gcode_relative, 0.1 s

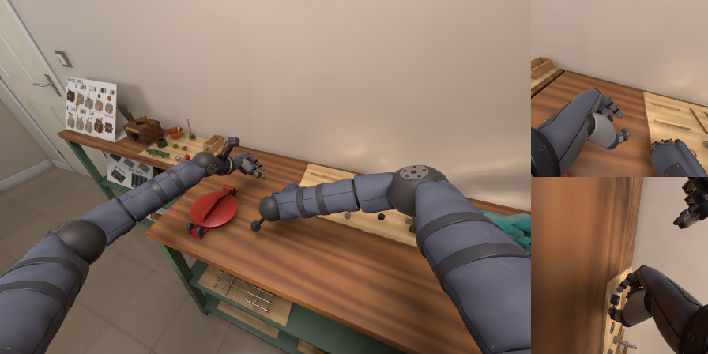R 618 -130 22, 18 -75 -64, 97 23 0, 19, tips 15 24 124, 16 71 125, 6 44 74, -10 40 66, -21 40 59. L 691 13 114, 2 -76 -64, -100 -2 0, 13, tips 15 -27 124, 15 -66 125, 6 -44 74, -10 -40 66, -22 -39 60. Base. Head 0 40. Camera 135 0 559, 76 0 -65, 0 -100 0

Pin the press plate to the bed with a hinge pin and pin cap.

T1 G91 G1 X0.0 Y0.0 Z0.0 A0.0 B0.0 C0.0 S13.4
T1 M100 (thumb) 0.1 1.5 0.0
T1 M100 (index) 0.1 -1.2 0.0
